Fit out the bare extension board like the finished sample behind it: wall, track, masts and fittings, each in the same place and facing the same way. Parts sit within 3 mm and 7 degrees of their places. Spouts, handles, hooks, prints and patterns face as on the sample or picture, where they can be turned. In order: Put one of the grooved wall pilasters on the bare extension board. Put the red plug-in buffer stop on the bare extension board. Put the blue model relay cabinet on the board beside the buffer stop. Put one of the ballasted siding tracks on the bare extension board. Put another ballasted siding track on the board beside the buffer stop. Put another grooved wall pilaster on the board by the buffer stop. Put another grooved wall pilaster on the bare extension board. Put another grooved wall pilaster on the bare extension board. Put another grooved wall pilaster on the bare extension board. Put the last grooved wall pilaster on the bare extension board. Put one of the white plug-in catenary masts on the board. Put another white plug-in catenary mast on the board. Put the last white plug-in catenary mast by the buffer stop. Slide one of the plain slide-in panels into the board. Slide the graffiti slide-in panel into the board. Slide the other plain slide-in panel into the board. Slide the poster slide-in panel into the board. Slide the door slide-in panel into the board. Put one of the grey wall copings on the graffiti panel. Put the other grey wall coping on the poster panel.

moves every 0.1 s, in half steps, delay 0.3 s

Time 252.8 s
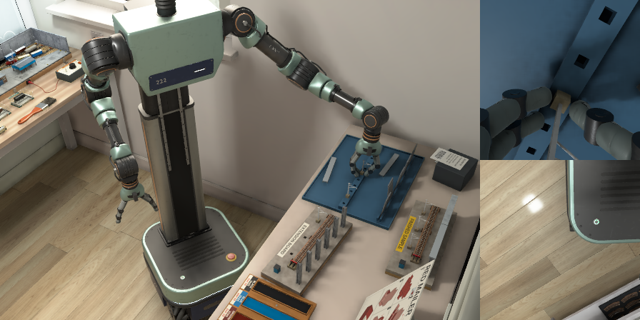C540 R389872613500600500589500546126t500425646i512574647m488574647e360765669 L602837622490599492599509485015t500515645i512486645m488480647e550763677

Lt500494499
hold
hold
hold
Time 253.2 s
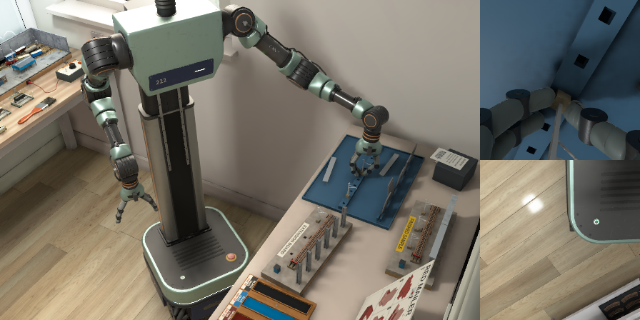C540 R389872613500600500589500546126t500425646i512574647m488574647e360765669 L602837622490599492599509485010t500511645i512488645m488480647e550763677

L497486501i500505498
L497472501
L497454501
L496440498
L489424490
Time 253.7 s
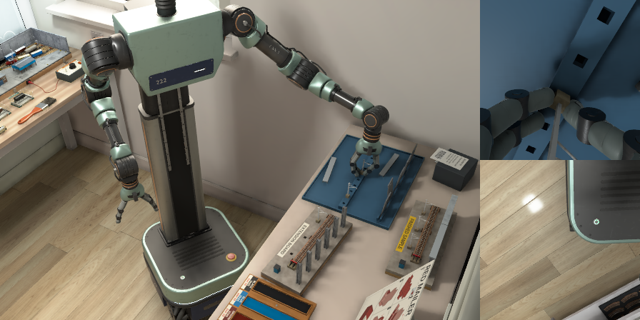C540 R389872613500600500589500546126t500425646i512574647m488574647e360765669 L602835622490599492599509486009t500510645i512488645m488480647e550762679

L480418477
L461434452500502500500
L443456429500504500500
L435476416
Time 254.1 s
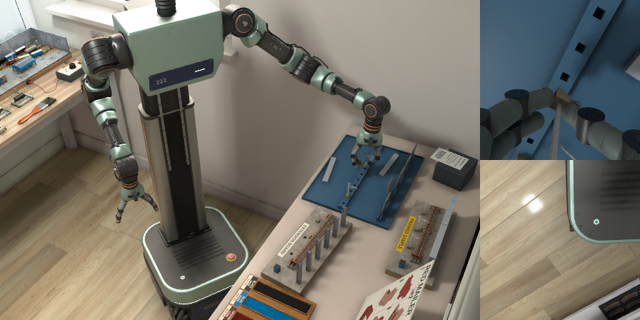C540 R389872613500600500589500546126t500425646i512574647m488574647e360765669 L602824621490599492599509486009t500510645i512487645m488480647e552760682

L430484412500502500500
L430490412499504502500
L431490414
L431490414500504500500
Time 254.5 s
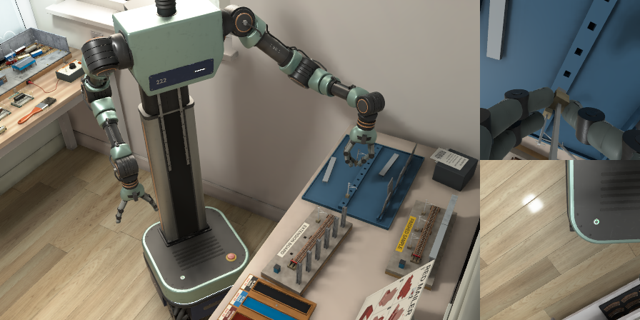C540 R389872613500600500589500546126t500425646i512574647m488574647e360765669 L592814608490599492598509484009t500510645i512487645m488480647e550763676

L431490414
L430492412500502500500
L431492414500502500500
L431490414500504500500
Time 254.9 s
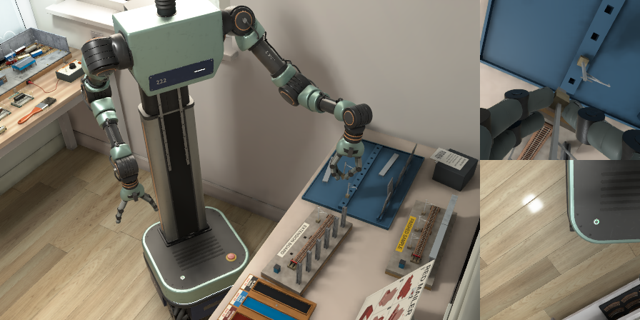C540 R389872613500600500589500546126t500425646i512574647m488574647e360765669 L577812589489599492598509481009t500510645i512487645m488480647e541769659

L434490418
L431490414500504500500
L432494417
L431504414498502499500
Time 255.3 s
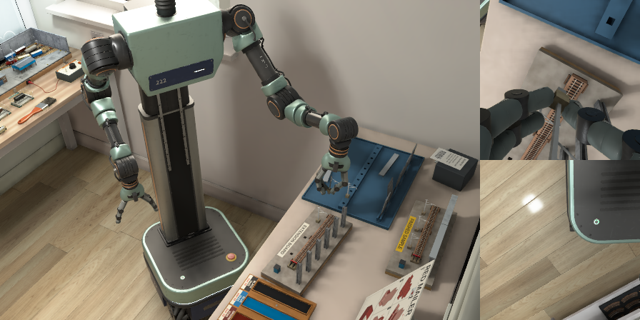C540 R389872613500600500589500546126t500425646i512574647m488574647e360765669 L563811570489599493597509480009t500510645i512487645m488480647e529770641

L438522422498502499500
L459552448
L478576473
L493574492
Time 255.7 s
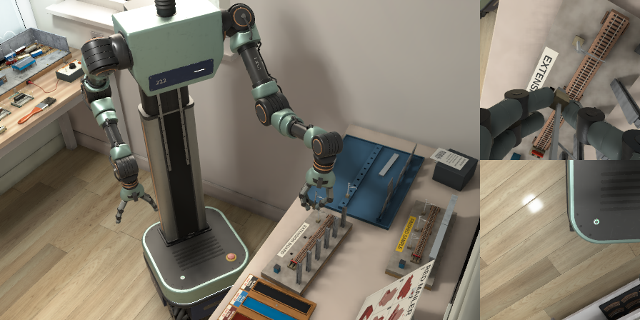C540 R389872613500600500589500546126t500425646i512574647m488574647e360765669 L548811551489599493597509477009t500510645i512487645m488480647e518765625

L500554500
L501538503
L498524504
L499512502
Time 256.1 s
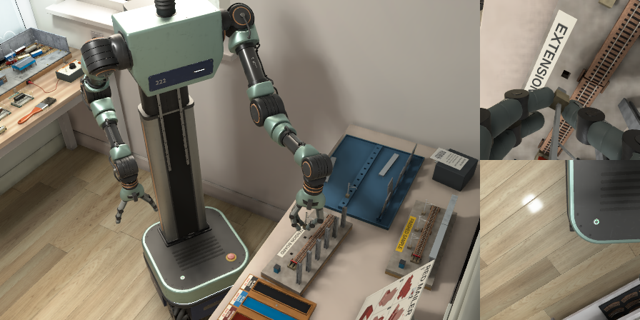C540 R389872613500600500589500546126t500425646i512574647m488574647e360765669 L542824543489599494597509477009t500510645i512487645m488480647e515762619

hold
hold
hold
hold
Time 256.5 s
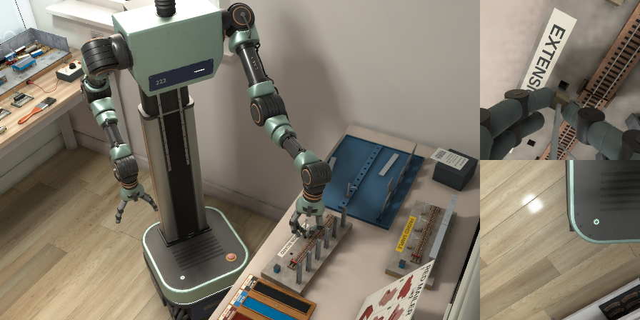C540 R389872613500600500589500546126t500425646i512574647m488574647e360765669 L542830544489599493597509477009t500510645i512487645m488480647e515762619

hold
L501498503
L503498504
hold
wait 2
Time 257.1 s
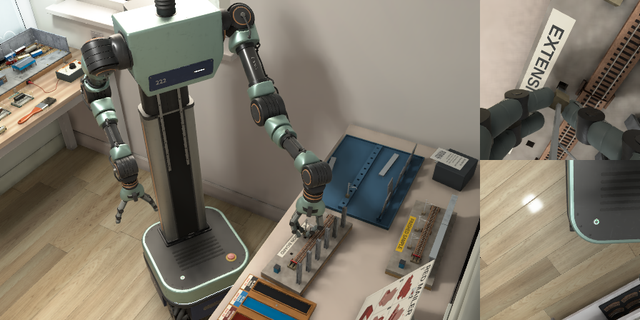C540 R389872613500600500589500546126t500425646i512574647m488574647e360765669 L542830544489599493597509477009t500510645i512487645m488480647e515762619

L499500502499496497500
L498502504497490496500
L496502503496488496500
L499502502496488496500
hold
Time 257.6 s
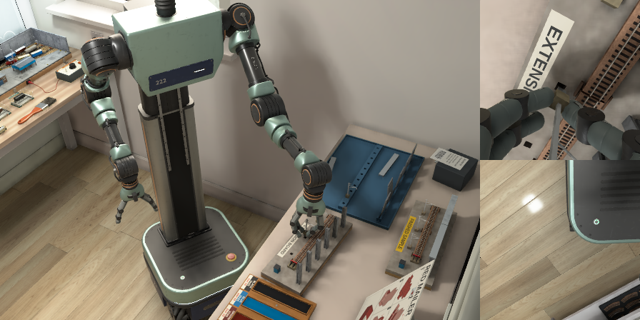C540 R389872613500600500589500546126t500425646i512574647m488574647e360765669 L542831544490599492598508480009t500510645i512487645m488480647e515763620

hold
hold
L499500502501500498500
L499504502501498498500
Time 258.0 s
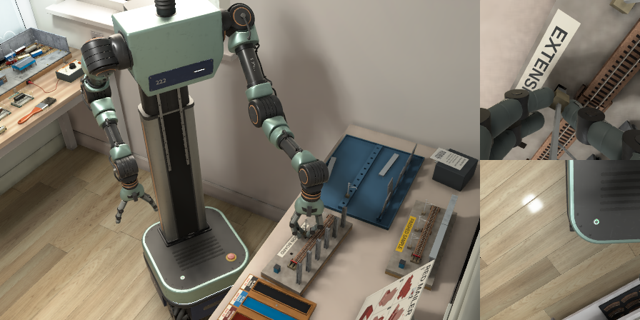C540 R389872613500600500589500546126t500425646i512574647m488574647e360765669 L542832544493599490599506485009t500510645i512487645m488480647e513765622

L497508501
L499508502
hold
hold
L499500502
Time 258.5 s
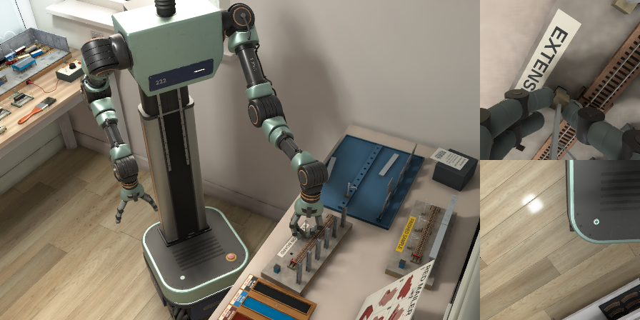C540 R389872613500600500589500546126t500425646i512574647m488574647e360765669 L542833544494599490599505486009t500510645i512487645m488480647e513765622

hold
Lt500503499i500497499
hold
Lt500503499
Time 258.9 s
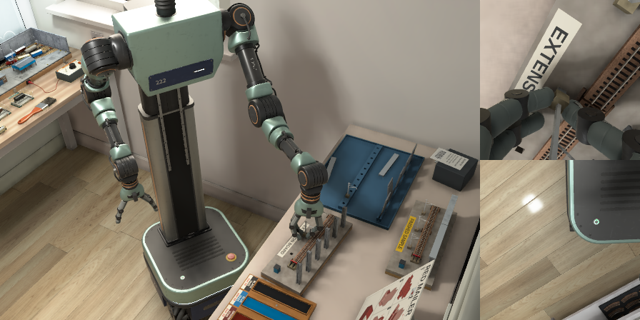C540 R389872613500600500589500546126t500425646i512574647m488574647e360765669 L542833544494599490599505486009t500510645i512488645m488480647e513764622

Lt500503499i500497499
Lt500506501i500495501
Lt500507501i500495501
Lt500508502
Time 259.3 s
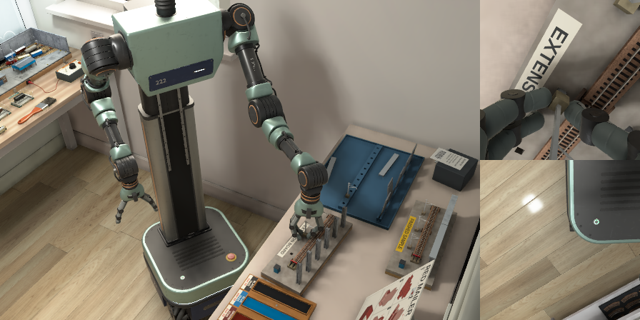C540 R389872613500600500589500546126t500425646i512574647m488574647e360765669 L542834544494599490599505486013t500512644i512485644m488480647e513764622

Lt500509502i500498501
Lt500510502
L502500501t500509503
hold
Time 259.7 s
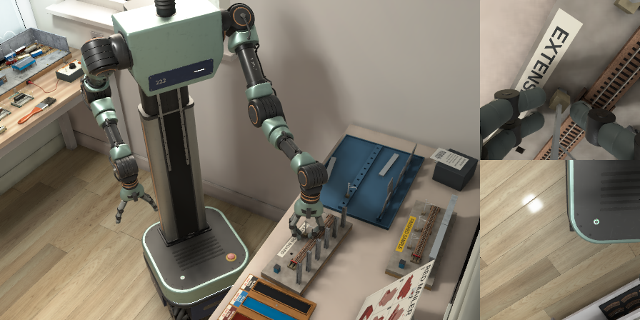C540 R388872613500600500589500546126t500425646i512574647m488574647e360765669 L542833544494599490599505486020t500517644i512480644m488480647e513764622

Lt500507502
hold
L504500500t500501501i500501502
L506488505t500502501
L511474510
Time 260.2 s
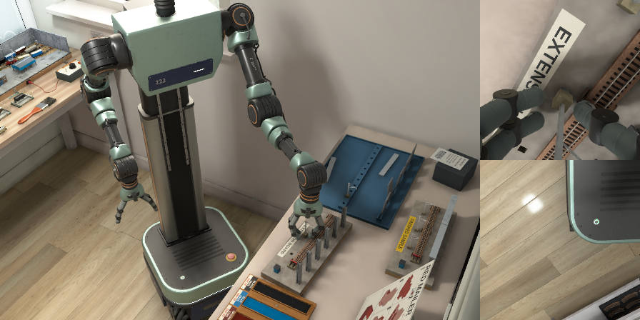C540 R388872613500600500589500546126t500425646i512574647m488574647e360765669 L542833544494599490599505486023t500520645i512479645m488480647e513764621

L510460512
L505450512
L503438508
L498432504
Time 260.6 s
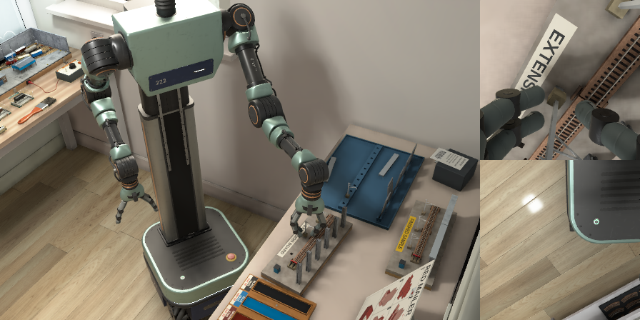C540 R389872613500600500589500546126t500425646i512574647m488574647e360765669 L543829545494599490599505486024t500521646i512480647m488480647e513766623

L490440502503500495500
L480456499506500487500
L470480498510500480500
L462500499512500477500
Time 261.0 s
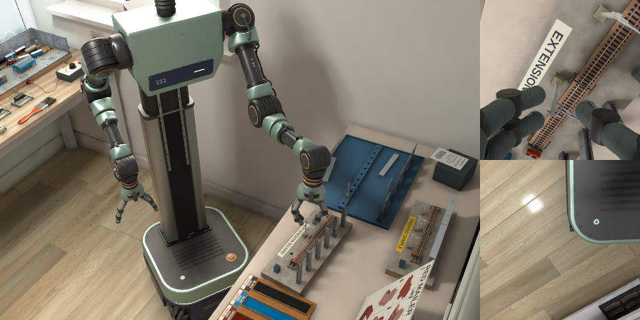C540 R389872613500600500589500546126t500425646i512574647m488574647e360765669 L544817546494599490599504486024t500521646i512480647m488480647e513766624

L469512500510500480500
L481518502504500487500
L494518504501500494500
L500516504501500498500
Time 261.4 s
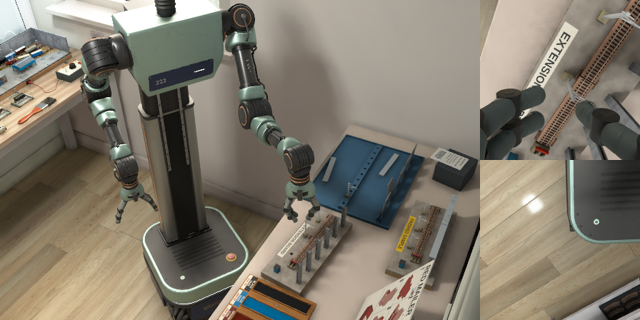C540 R388872613500600500589500546126t500425646i512574647m488574647e360765669 L537814546508600497599491486024t500521646i512480647m488480647e505766621

L500516504
L499518506
L499520506t500499500
L500520504
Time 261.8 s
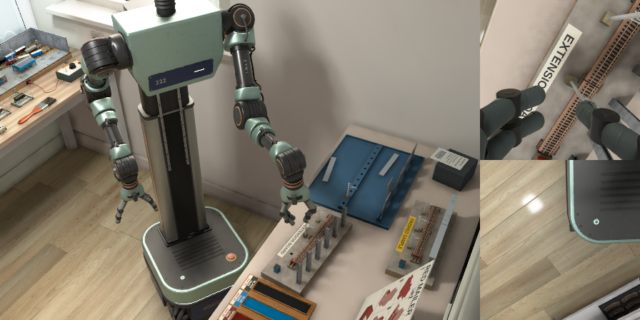C540 R388872613500600500589500546126t500425646i512574647m488574647e360765669 L536817546513599498598487486024t500521646i512480647m488480647e500767621

hold
Lt500501501
L500508504
L500496504
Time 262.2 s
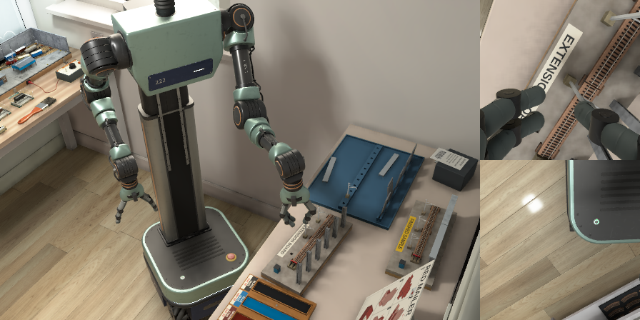C540 R388872613500600500589500546126t500425646i512574647m488574647e360765669 L536819546514599497598486486023t500520645i512480647m488480647e500767621

L500478504t500501501
L500462504
L499456502
L499462502
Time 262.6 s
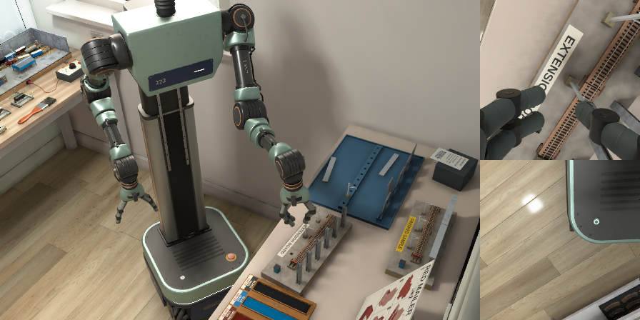C540 R389872613500600500589500546126t500425646i512574647m488574647e360765669 L536818546513599498598487486024t500521646i512480647m488480647e500767621

L499476502
hold
hold
hold
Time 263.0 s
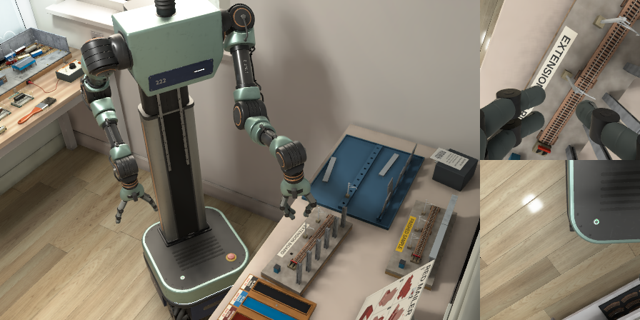C540 R388872613500600500589500546126t500425646i512574647m488574647e360765669 L536810546513599498598487486024t500522646i512480647m488480647e500767620

L510500512
L523502525499500502500
L541504543497500505500
L556506557498500508500
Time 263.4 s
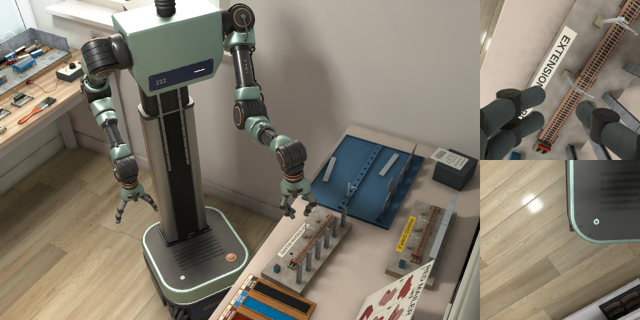C540 R389872613500600500589500546126t500425646i512574647m488574647e360765669 L536810547512599498598488486024t500522646i512480647m488480647e500766620

L568506565497500510500
L573508570497500510500
L572508571497500510500
L572506571497500510500
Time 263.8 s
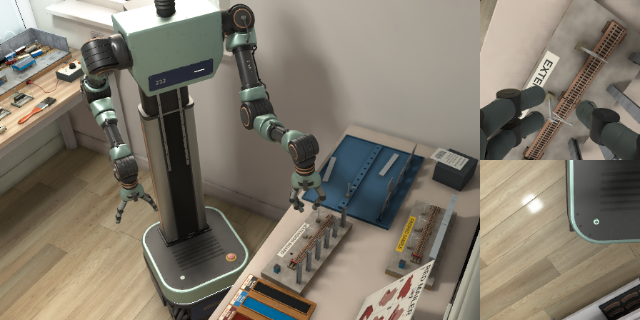C540 R388872613500600500589500546126t500425646i512574647m488574647e360765669 L546811556508600497599491486024t500522646i512480647m488480647e507770626

L572506571497500510500
L572506571497500510500
L574508572497500510500
L571506569497500510500
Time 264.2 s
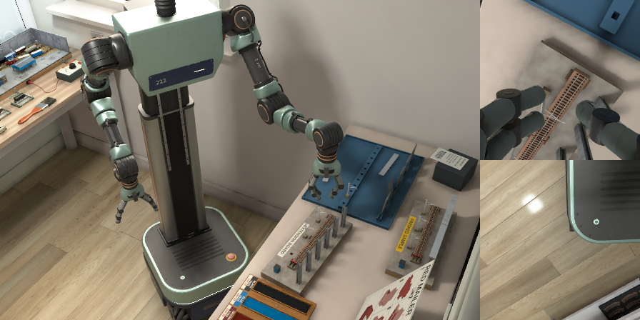C540 R389872613500600500589500546126t500425646i512574647m488574647e360765669 L562813571501600495599498486024t500522646i512480647m488480647e522773639

L565506566498500508500
L556506557498500508500
L543504544
L528502529498500504500
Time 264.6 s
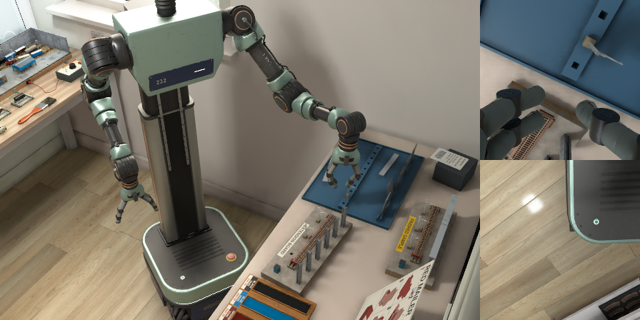C540 R389872613500600500589500546126t500425646i512574647m488574647e360765669 L578815586493600493599506486024t500522646i512480647m488480647e537771654

L513500515
hold
hold
hold
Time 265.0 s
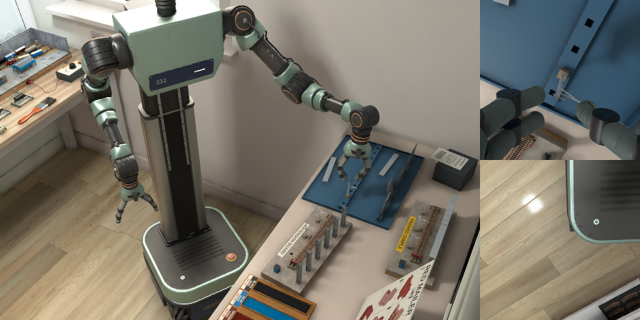C540 R389872613500600500589500546126t500425646i512574647m488574647e360765669 L586816594489599492599509486024t500522646i512480647m488480647e545767662

hold
hold
L496498500
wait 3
L497512501
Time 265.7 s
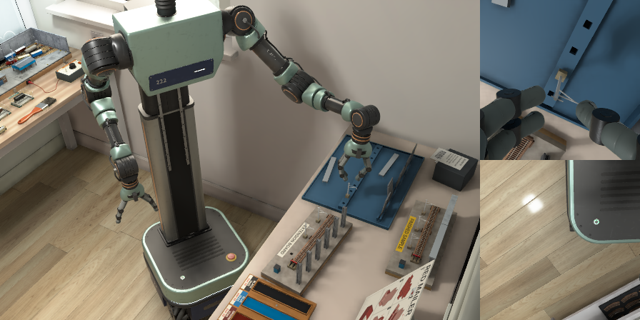C540 R389872613500600500589500546126t500425646i512574647m488574647e360765669 L586816594490599492599509486024t500522646i512480647m488480647e545767662

L497532501
L496554500
L496566498
L496562496
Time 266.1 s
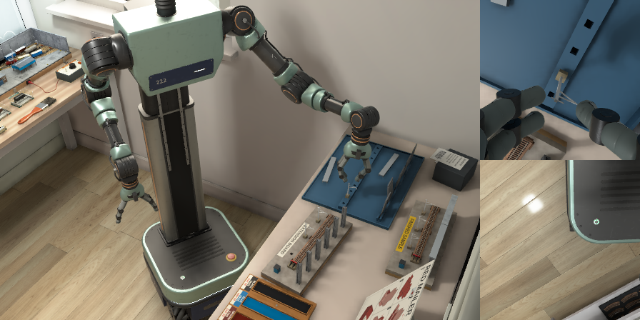C540 R389872613500600500589500546126t500425646i512574647m488574647e360765669 L586818594490599492599509486024t500522646i512480647m488480647e544767662

L493552492
L493534492
L492526494
L496512496
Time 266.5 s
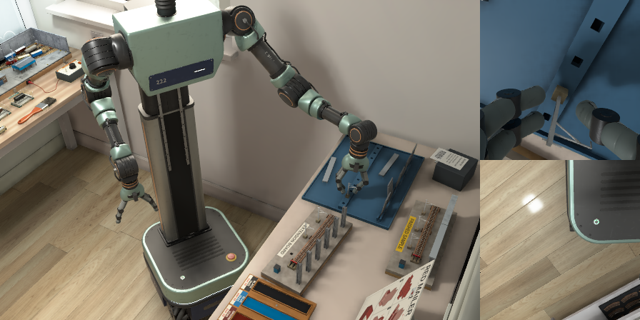C540 R389872613500600500589500546126t500425646i512574647m488574647e360765669 L585832593489599492599510486024t500522646i512480647m488480647e541769659

hold
hold
hold
Lt500493499i500507498
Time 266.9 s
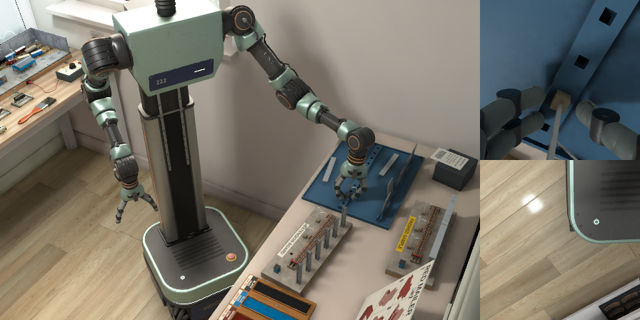C540 R389872613500600500589500546126t500425646i512574647m488574647e360765669 L584837592489599492599509486024t500522646i512480647m488480647e539770657

hold
Lt500493499i500507498
Lt500493498i500507498
Lt500493498i500506498
Lt500493498i500506497
Li500506498
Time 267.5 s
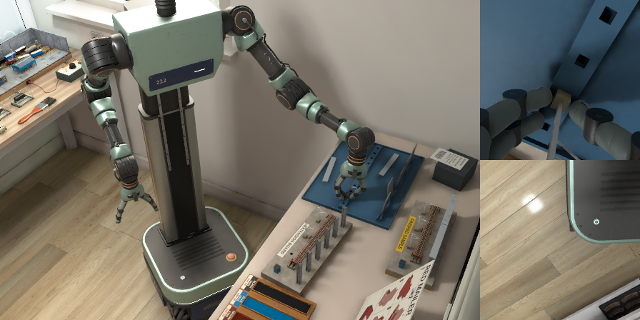C540 R389872613500600500589500546126t500425646i512574647m488574647e360765669 L584837592490599492599509486015t500515645i512486645m488480647e539770656

hold
Li500506498
hold
hold
